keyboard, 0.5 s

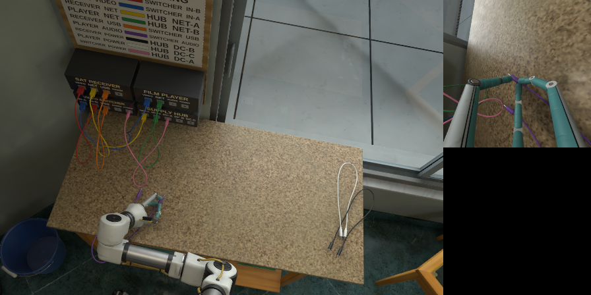R -128 1382 435, 39 75 53, -44 66 -61, 11, tips 0 -19 199, 8 5 200, -4 6 199. Base. Camera 1419, 8 89 44, 100 -8 0

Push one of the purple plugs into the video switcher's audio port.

> d28 f12 w3 e1 x4
